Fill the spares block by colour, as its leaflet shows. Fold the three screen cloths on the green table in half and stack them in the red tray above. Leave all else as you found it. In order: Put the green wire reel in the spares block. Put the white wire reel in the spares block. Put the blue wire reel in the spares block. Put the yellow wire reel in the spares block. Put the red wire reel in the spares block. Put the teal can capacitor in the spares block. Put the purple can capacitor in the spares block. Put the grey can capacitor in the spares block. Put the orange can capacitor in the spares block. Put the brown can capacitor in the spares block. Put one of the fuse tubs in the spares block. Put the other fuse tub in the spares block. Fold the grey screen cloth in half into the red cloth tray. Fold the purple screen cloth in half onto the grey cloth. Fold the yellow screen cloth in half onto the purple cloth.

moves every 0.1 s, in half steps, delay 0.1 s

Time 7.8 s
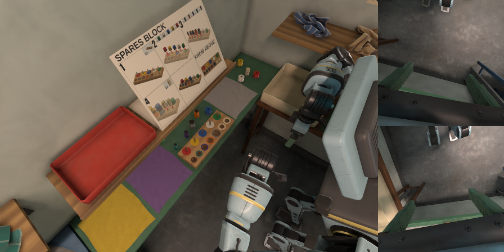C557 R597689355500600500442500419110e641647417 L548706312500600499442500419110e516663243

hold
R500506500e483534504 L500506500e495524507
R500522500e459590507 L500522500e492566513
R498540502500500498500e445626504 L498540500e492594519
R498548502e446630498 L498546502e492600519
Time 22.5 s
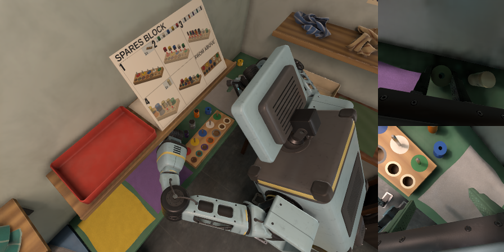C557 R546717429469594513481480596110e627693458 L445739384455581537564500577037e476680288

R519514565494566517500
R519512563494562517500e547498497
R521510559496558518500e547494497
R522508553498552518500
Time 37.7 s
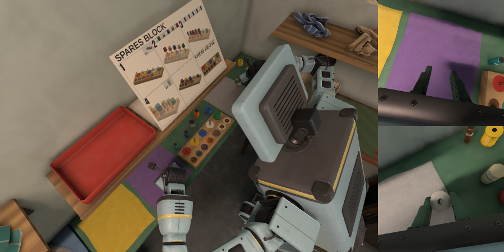C557 R562733478466583544579500562037e659684453 L454724327462587532564500577038e484677233

R447488417506486505500
R447488417506486503500
R447482419504486504500
R449476420504484504500e441484509
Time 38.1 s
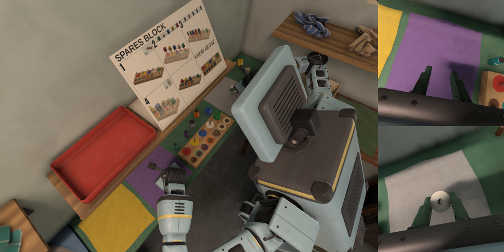C557 R551731460459581543572500569037e649683456 L454724327462587532564500577038e484677232

R449472422504482502500e439482509
R447468421504480504500e433480504
R449468422502480502500e433480502
R449466422502482502500e430480500
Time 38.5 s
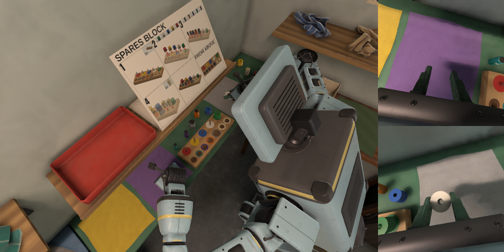C557 R540725443452578539563500578037e635680458 L454724327462587532564500577038e484677233

R449476420500486500500e418478495
R449480420498488500500
R449484420496490498500
R451490420496490496500
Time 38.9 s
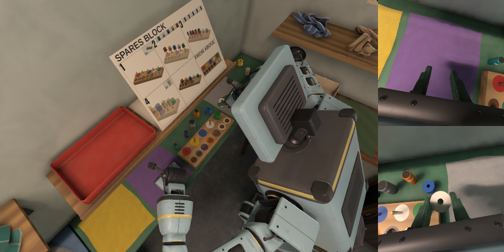C557 R529719425447578534554500584037e618675456 L454724327462587532564500577038e484677232

R454496428497494494500e412482474
R459500441495498491500e425486473
R463504451495500491500e435492474
R467508458495500491500e444498475
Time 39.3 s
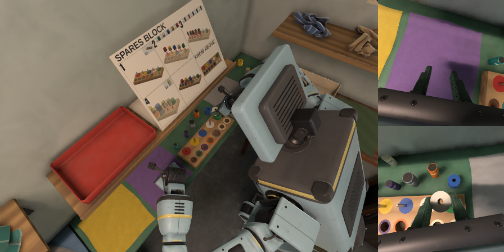C557 R519718410450581529550500587037e600672451 L454724327462587532564500577038e484676233

R473506469497500494500e458496479
R482506478496500496500e472498485
R491504489
hold
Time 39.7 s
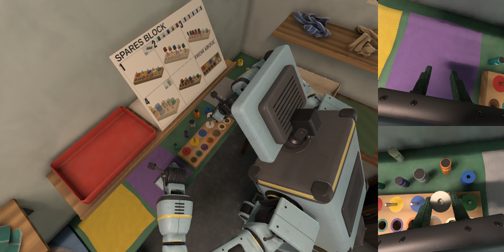C557 R514720402454585527550500587037e590671446 L454724327462587532564500577038e484677232

hold
hold
R500500498500502500500
R503504494
R503506492
